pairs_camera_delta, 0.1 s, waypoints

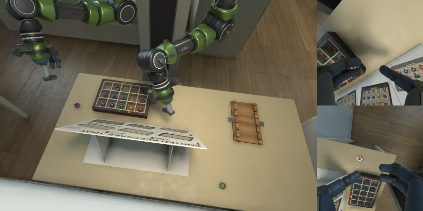R -403 -128 689, -3 48 88, -19 -87 46, 37, tips 0 -28 130, 12 26 130, -12 26 131. L 5 2 743, -9 43 90, 63 72 -28, 37, tips 0 28 130, 12 -26 131, -12 -26 131. Base. Camera 730, 3 -48 -88

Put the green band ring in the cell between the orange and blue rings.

R: position x=+0 y=+0 z=+0 rotation rx=+0.1 ry=-0.4 rz=-0.7 grip=+1 thumb thumb_x=+0 thumb_y=+0 thumb_z=+0 index index_x=+0 index_y=+0 index_z=+0 middle middle_x=+0 middle_y=+0 middle_z=+0 | L: position x=+62 y=+8 z=-1 rotation rx=-0.8 ry=-18.4 rz=-31.2 grip=+1 thumb thumb_x=+0 thumb_y=+1 thumb_z=+0 index index_x=+0 index_y=+0 index_z=+0 middle middle_x=+0 middle_y=+0 middle_z=+0 | base forward=+0 left=+0 turn_left=+0.0
